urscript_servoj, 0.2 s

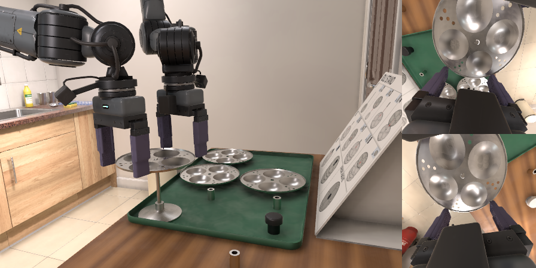R joints -33 4 2 116 -33 -82 -34, 224 -236 133, 0 -1 -100, 92 -38 0, 94. L joints 5 -5 -52 81 -21 -89 -39, 284 -100 133, 0 2 -100, -92 38 1, 94. Torso joints 696. Base. Camera 547 -708 308, -33 92 -22, 94 33 -4
servoj([-0.5744, 0.0782, 0.0380, 2.0223, -0.5750, -1.4320, -0.5964]) # right
rq_move(0) # right
servoj([0.0886, -0.0811, -0.9129, 1.4149, -0.3666, -1.5448, -0.6810]) # left
rq_move(0) # left
set_torso([0.696])
set_base([0.000, 0.000, 0.0000])

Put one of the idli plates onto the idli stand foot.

servoj([-0.5719, 0.0640, 0.0437, 2.0233, -0.5806, -1.4246, -0.6016]) # right
servoj([0.0835, -0.0878, -0.9100, 1.4145, -0.3687, -1.5331, -0.6829]) # left
